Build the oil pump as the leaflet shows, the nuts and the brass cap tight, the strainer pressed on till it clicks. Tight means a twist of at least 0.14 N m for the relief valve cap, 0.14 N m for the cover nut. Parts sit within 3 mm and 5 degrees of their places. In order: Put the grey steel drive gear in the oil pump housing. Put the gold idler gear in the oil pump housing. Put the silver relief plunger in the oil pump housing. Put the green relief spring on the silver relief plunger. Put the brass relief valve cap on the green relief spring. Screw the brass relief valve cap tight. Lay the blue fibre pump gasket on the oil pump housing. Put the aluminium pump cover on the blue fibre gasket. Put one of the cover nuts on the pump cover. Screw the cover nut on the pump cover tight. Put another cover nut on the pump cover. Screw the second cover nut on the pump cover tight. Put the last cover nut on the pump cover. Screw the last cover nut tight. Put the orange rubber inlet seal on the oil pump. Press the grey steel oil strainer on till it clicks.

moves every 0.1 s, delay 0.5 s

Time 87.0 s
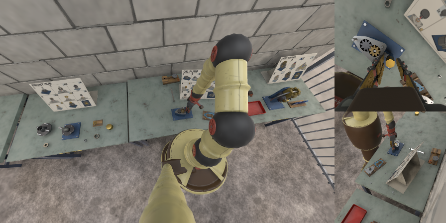C568 R550734351500600500563500578040e549564322

R500499499500445500479
R501498499500445500500
R501498499500449500500
R500499499500468500500
R500499499
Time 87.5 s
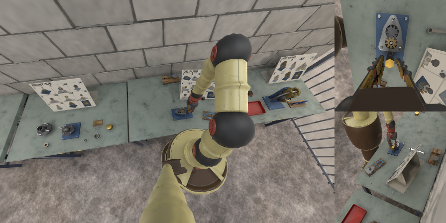C568 R550734351500600500465500594040e549564322

hold
hold
R500498499500500500500
hold
hold
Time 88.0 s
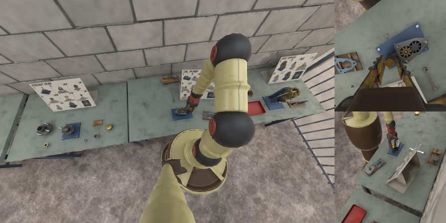C568 R550734351500600500405500531033e548564322

R500498499500522500500
R500498500500544500500
R500498500500552500500
R500498500501552500500
R500498500500552500500
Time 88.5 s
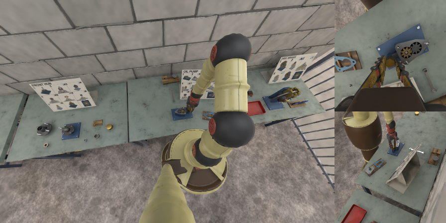C568 R550734351500600500405500530028e548564322

R500498500500552500500
R500498500500552500500
R500498499500551500500
R500498499500548500500
R500498499500545500500
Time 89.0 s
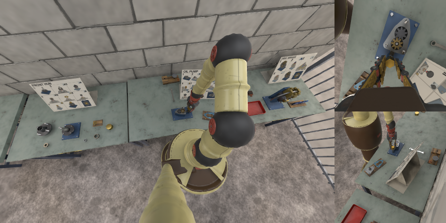C568 R550734351500600500456500590028e548565322

R500498499500544500500
R500498499500543500500
R500498499500543500500
R500498499500543500500
R500498499500543500500
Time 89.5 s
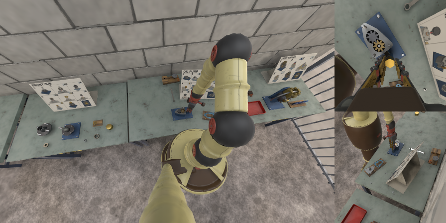C568 R551734351500600500547500588028e549565322

R500498499500543500500
R500498499500544500500
R500498499500542501500
R500499499500498500500
hold
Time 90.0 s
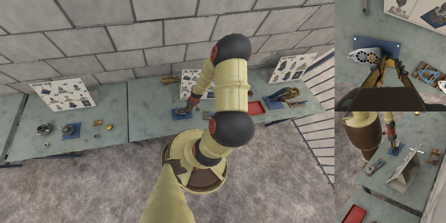C568 R551734351500600500596500526028e549565322

hold
hold
hold
R500499499501503500500
R500499499501507500500
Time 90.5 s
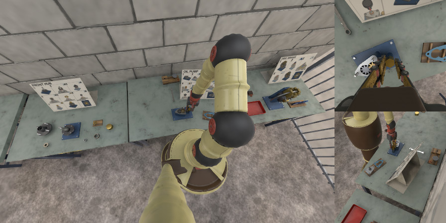C568 R551734351501600499599499487029e548565323

R500499499500506501500
hold
hold
hold
R500499499500501500515
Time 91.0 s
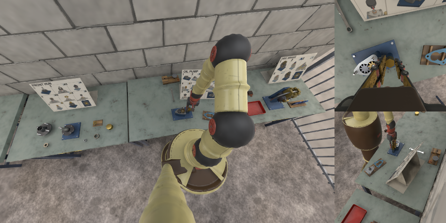C568 R551734351501600500599499485028e548565322

R500499499500501500512
hold
hold
hold
hold
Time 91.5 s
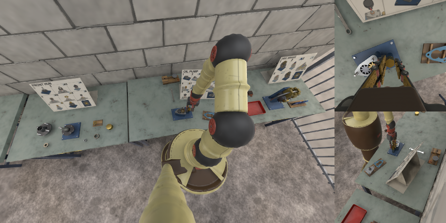C568 R551734351501600500598499482028e549565322

R501498499
hold
hold
hold
R500492499
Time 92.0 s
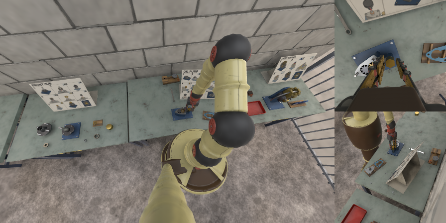C568 R551734351501600500598499481040e548565322

R501486499
R503483499500502500500
R508483497500505500500
R517481496500512500500
R527482494500520500540
R538489492500532500500
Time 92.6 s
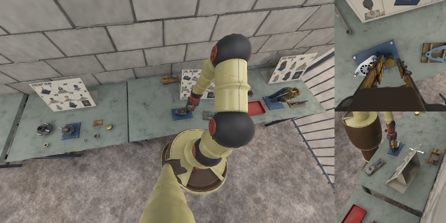C568 R551733351501600500598499481040e549564321

R546500491500542500500
R549514491500547500500
R549525491500549500500
R549531490500546500500
R548531490500542499500
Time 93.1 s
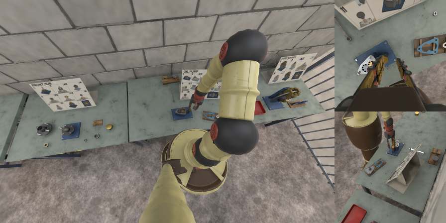C568 R558724349501600500593499464040e553557314

R543526490500534499500
R535519491500525499500
R525511494500516498500
R515506496500509498500
R506501498
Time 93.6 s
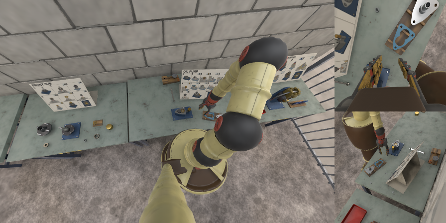C568 R583733345499600500535501406058e571564316

hold
hold
hold
hold
R499499499
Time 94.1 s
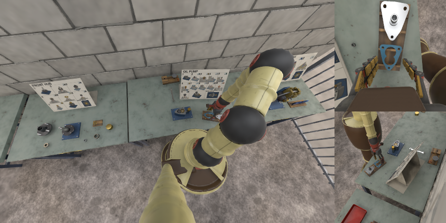C568 R600743341499600500493500400080e584573317

hold
hold
hold
R500501499
R501504498
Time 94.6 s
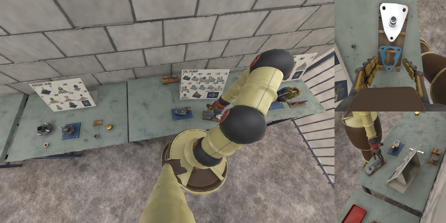C568 R600743341500600500492500400080e585573317

R501509498
R501512499501501500500
R501510499
R500506498
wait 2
R499498499
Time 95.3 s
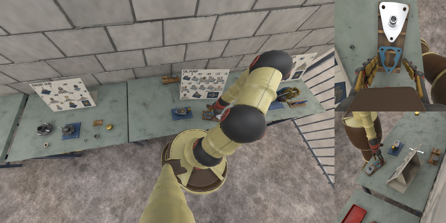C568 R601746341500600500493500400080e586576319

R499499499500500500480
hold
hold
hold
hold
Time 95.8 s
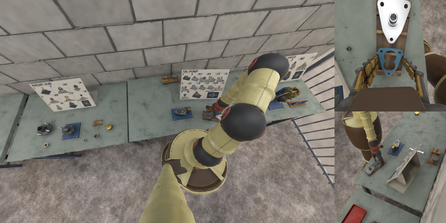C568 R601749341500600501492501400080e587579319

hold
hold
hold
hold
hold
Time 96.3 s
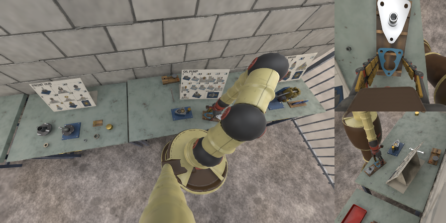C568 R601749341500600501492501400077e587579320

R500492499500500500490
R498484499
R493472500
R484463500
R470458502500498500500
R457459503499496500500
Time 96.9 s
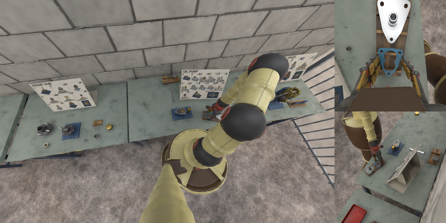C568 R601749341500600501492501400067e587579320

R448465504499493500500
R443472504500491501500
R440478504500490501500
R439483504500490502500
R438488504499489502500
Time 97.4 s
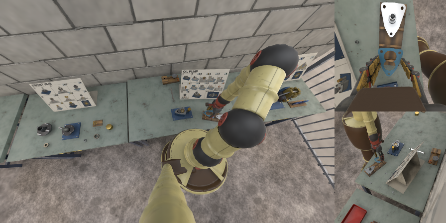C568 R594734342500600501493501400067e578565314

R437493504499489502500
R438500505500489502500
R442507505500491502500
R456515503500495502500
R472520501500498502500
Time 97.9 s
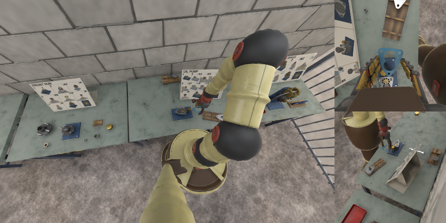C568 R565720345502600501509501400067e556553309

R488519500
R498515499
R501508499
hold
hold
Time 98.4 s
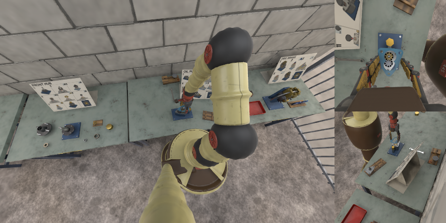C568 R535722348502600500526500403067e538555312

hold
hold
hold
R502498500
R502498499
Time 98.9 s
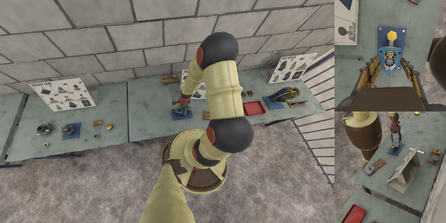C568 R531729348500600500526500403067e535560317

hold
hold
R501499499
R501500499
R501501499
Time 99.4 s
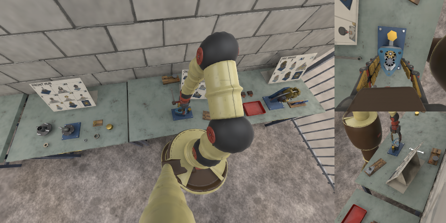C568 R531729348500600500526500403067e536560317

R501502499
R501503499501500499500
R501503499
R501503499
R501504499
R501505499
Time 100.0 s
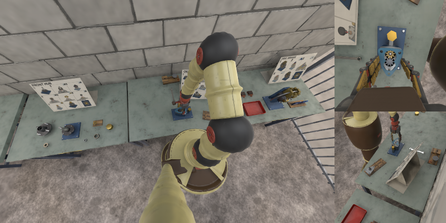C568 R531729348500600500526500403067e536560317

R501497499
hold
hold
hold
hold
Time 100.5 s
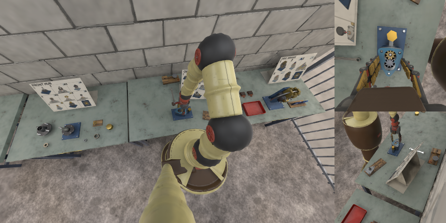C568 R531732348501600501526500403067e535562319

hold
R501497499
R501495499
R501495499
hold
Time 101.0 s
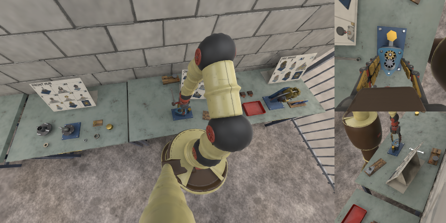C568 R531731348501600501526501403067e535562319

hold
hold
hold
R501500499499501500500
R501502499
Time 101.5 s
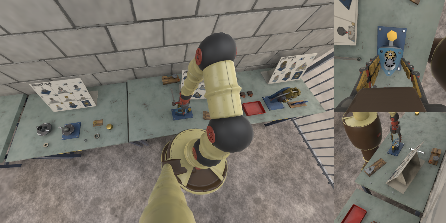C568 R531730348501600501526501403067e535561318

R501504499
R501504499
R501498499
R501496499
hold
hold
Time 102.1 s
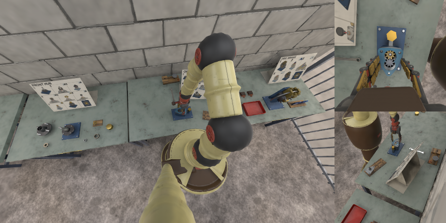C568 R531731348501600500525499403067e535562319

hold
hold
hold
R501499499
hold
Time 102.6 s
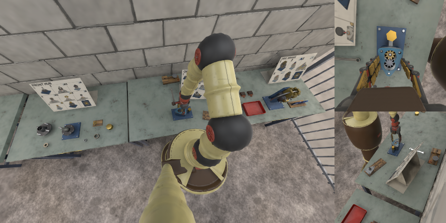C568 R531731348501600500525500403067e535562319

R501500499
hold
R501500499
R501500499
R501500499
R501500499
R501500499
R501500499
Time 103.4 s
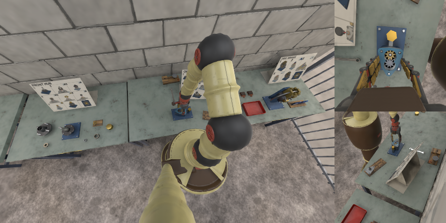C568 R531732348501600500525500403067e535562319

R501500499
R501500499
R501500499
R501500499
hold
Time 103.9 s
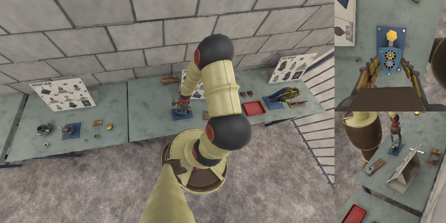C568 R531733348501600500525500403067e535563320

R501500499
R501500499
R501500499
R501500499
R501500499
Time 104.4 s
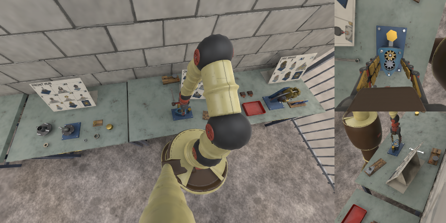C568 R531733348501600500525500403067e535564320

R501500499
R501500499
R501500499
R501500499
R501500499
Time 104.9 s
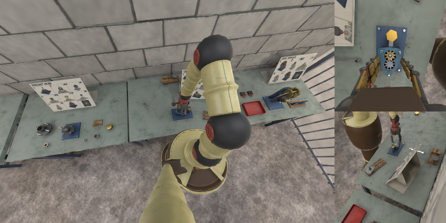C568 R531734348501600500525500403067e535564321

hold
R501500499
hold
hold
hold
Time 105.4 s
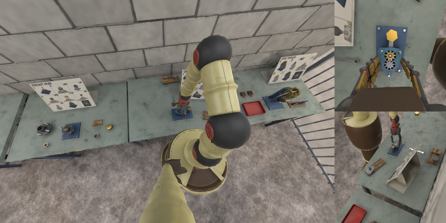C568 R531735348501600500525500403067e535565321

R502500499
hold
R501500498
R501500497
R500500498
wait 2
R499500499
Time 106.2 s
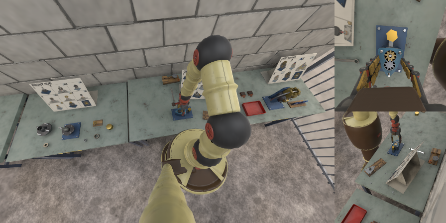C568 R532735348501600500525500403067e535565321

R500500500
hold
R501500500
R501500500500499501500
R502500500
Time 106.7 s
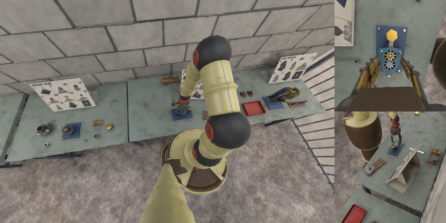C568 R531735348501600500525500403067e534565321

hold
R502499499
hold
R502500500
R503500499
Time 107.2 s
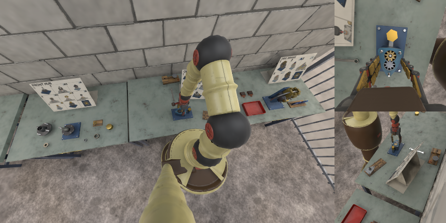C568 R531735348501600500526500403067e535565322

R504500499
R504499498
R503500498
R501500497
R500499498
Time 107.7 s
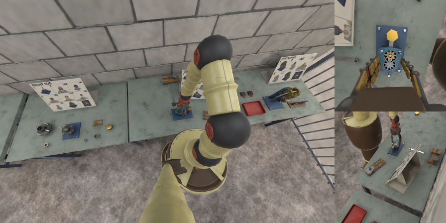C568 R532735348500600500526500403067e535565322

R500497498
R500496498
R500498499500501500500
R500500499
hold
